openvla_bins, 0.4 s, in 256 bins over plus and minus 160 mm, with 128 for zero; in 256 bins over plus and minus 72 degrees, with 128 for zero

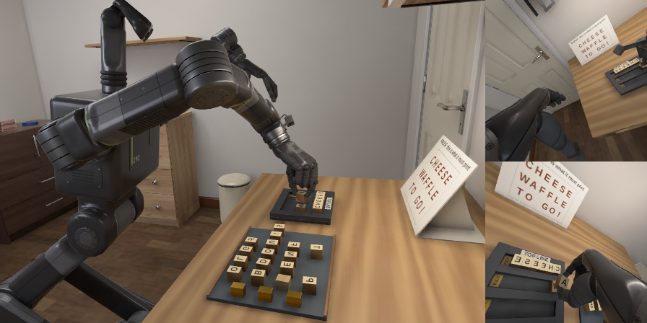R 155 79 884, 5 96 28, 78 13 -61, 10, tips 15 29 124, 15 63 125, 7 44 68, -10 41 60, -21 40 54. L 48 -214 1161, 5 96 28, -99 1 14, 96, tips 15 12 123, 21 -106 124, 4 -106 125, -13 -107 122, -28 -104 102. Base. Camera 406, -5 -96 -28

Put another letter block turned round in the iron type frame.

131 130 141 126 104 121 0 128 127 128 129 128 128 128 128 125 128 129 125 127 129 126 128 128 128 128 128 128 255 128 128 128 128 128 128 128 128 128 128 128 128 128 128 128 128 128 128
